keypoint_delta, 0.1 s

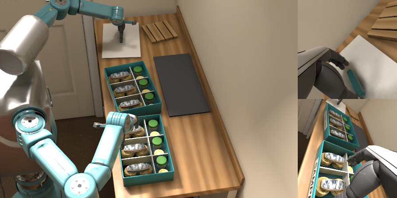R -77 1253 1031, 0 100 0, 36 0 93, 96, tips 15 -11 123, 21 105 125, 4 104 125. L -144 1341 1803, 0 100 0, 5 0 -100, 82, tips 15 2 125, 21 -95 125, 4 -95 125. Base. Camera 1386, 0 71 70, 100 0 0

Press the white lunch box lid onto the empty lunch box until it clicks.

R500500500502500504498500496i500501499m500500500 L500513500502500495501501504t500500500i500500500m500500500
